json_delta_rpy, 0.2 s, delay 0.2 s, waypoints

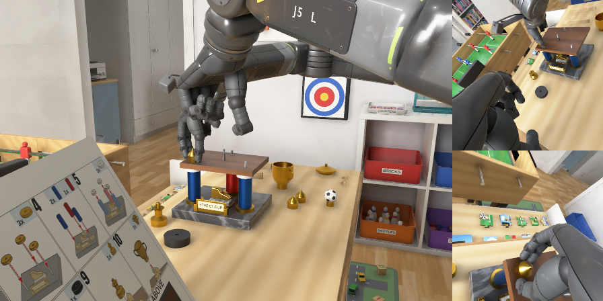R 631 -293 884, 0 -1 -100, 44 -90 1, 27, tips 12 24 124, 23 66 125, 7 67 124, -10 43 56, -22 41 51. L 569 26 1000, -12 -7 -99, -49 87 0, 28, tips 16 -17 107, 16 -76 108, 6 -44 74, -10 -40 66, -21 -39 60. Base. Camera 596 604 1125, -4 -97 -25, -100 5 0

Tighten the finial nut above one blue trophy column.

{"right": {"position": {"x": 0.3, "y": -0.2, "z": -0.6}, "rotation": {"roll": 0.8, "pitch": 0.3, "yaw": 48.9}, "grip": 0.30, "thumb": {"thumb_x": 2.6, "thumb_y": 0.1, "thumb_z": 1.0}, "index": {"index_x": 0.5, "index_y": 2.6, "index_z": 1.0}, "middle": {"middle_x": 0.0, "middle_y": 1.6, "middle_z": 0.6}, "ring": {"ring_x": 0.1, "ring_y": -2.4, "ring_z": 7.2}, "little": {"little_x": 1.1, "little_y": -1.3, "little_z": 6.6}}, "left": {"position": {"x": -0.3, "y": -0.6, "z": -0.2}, "rotation": {"roll": 0.1, "pitch": 0.0, "yaw": 0.0}, "thumb": {"thumb_x": 0.0, "thumb_y": 0.7, "thumb_z": 0.0}, "index": {"index_x": -0.1, "index_y": 0.1, "index_z": 0.0}, "middle": {"middle_x": 0.0, "middle_y": 0.0, "middle_z": 0.1}, "ring": {"ring_x": 0.0, "ring_y": 0.1, "ring_z": -0.1}, "little": {"little_x": 0.2, "little_y": 0.0, "little_z": 0.0}}, "base": {"forward": -0.3, "left": 0.0, "turn_left": 0.0}}
